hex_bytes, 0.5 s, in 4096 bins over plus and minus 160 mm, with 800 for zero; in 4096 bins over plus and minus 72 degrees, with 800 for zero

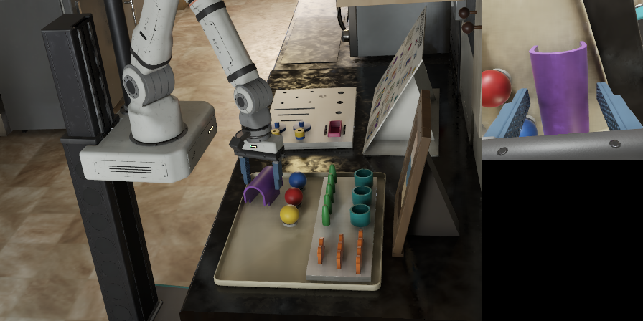R -49 885 1509, 0 100 0, -89 0 46, 72. Base. Camera 939, -5 48 88, 99 11 0

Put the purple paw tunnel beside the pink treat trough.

7FD7FF8A3800800800B64800800800
